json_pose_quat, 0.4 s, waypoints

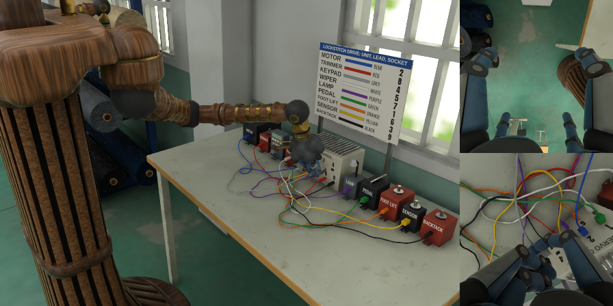R 689 -367 908, 34 -3 -94, 94 -9 34, 0, tips 0 32 125, 9 0 163, -1 -29 69, -9 0 163. L 400 649 1162, 0 0 -100, 67 -74 0, 195, tips 0 110 179, 110 0 179, 0 -110 179, -110 0 179. Base. Camera -351 -1149 1640, 57 69 -45, 77 -64 -2
{"right": {"position": [0.689, -0.367, 0.908], "rotation": [0.128, 0.729, 0.662, 0.115], "gripper": 0.000, "thumb": [0.000, 0.032, 0.125], "index": [0.009, 0.000, 0.163], "middle": [-0.001, -0.029, 0.069], "ring": [-0.009, 0.000, 0.163]}, "left": {"position": [0.400, 0.649, 1.162], "rotation": [0.002, 0.933, 0.359, 0.000], "gripper": 0.195, "thumb": [0.000, 0.110, 0.179], "index": [0.110, 0.000, 0.179], "middle": [0.000, -0.110, 0.179], "ring": [-0.110, 0.000, 0.179]}, "base": [0.000, 0.000, 0.000]}

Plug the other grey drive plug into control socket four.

{"right": {"position": [0.729, -0.374, 0.880], "rotation": [0.128, 0.721, 0.671, 0.118], "thumb": [0.000, 0.033, 0.124], "index": [-0.004, 0.000, 0.153], "middle": [0.001, -0.026, 0.059], "ring": [0.004, 0.000, 0.153]}, "left": {"position": [0.400, 0.650, 1.162]}}
